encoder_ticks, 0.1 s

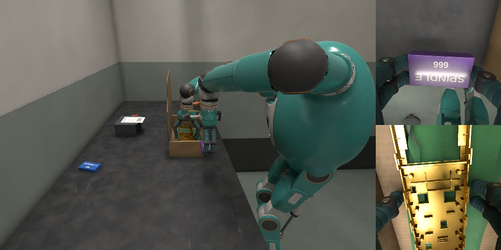R joints 89 11 -80 53 -96 78 42, 514 59 26, 1 0 -100, -95 -32 -1, 83, tips 0 -51 146, 12 49 147, -12 49 147. L joints 83 86 -82 124 -87 74 -17, 366 298 128, -1 0 -100, 31 -95 0, 69, tips 0 46 145, 12 -41 146, -12 -41 146. Torso joints 482. Base. Camera 268 913 495, 24 -87 -42, -96 -27 1
3057,2175,1133,2656,953,2934,2524,83,0,-51,146,12,49,147,-12,49,147,2997,3027,1115,3454,1055,2891,1857,69,0,46,145,12,-41,146,-12,-41,146,482,0,0,2048

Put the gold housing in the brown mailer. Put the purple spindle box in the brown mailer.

3067,2186,1138,2676,959,2945,2533,83,0,-51,146,12,49,147,-12,49,147,3001,3008,1117,3451,1052,2896,1875,55,0,35,145,12,-30,145,-12,-32,146,482,0,0,2048
